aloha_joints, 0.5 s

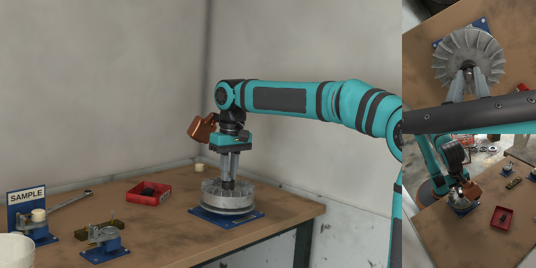R joints 29 -3 99 0 84 5, 557 -277 114, 0 0 -100, 57 82 0, 18. Camera 91 1046 559, 38 -90 -23, -92 -40 5
[0.510, -0.047, 1.730, 0.001, 1.460, 0.093, 0.17]

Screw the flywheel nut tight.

[0.508, -0.048, 1.731, 0.000, 1.456, 1.275, 0.00]
